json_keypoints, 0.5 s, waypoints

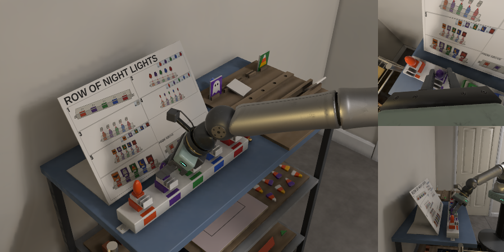R 799 269 957, 64 2 -77, 3 -100 0, 31. Base. Camera 493 1015 1703, 24 -76 -61, -95 -30 0
{"arm": {"points": [722.5, 266.9, 1050.1, 798.0, 294.6, 957.5, 799.5, 244.1, 957.4]}, "base": [0.0, 0.0, 0.000]}

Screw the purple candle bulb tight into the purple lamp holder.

{"arm": {"points": [726.2, 243.5, 1051.9, 791.5, 287.6, 959.6, 804.4, 253.3, 959.5]}, "base": [0.1, 0.0, 0.000]}
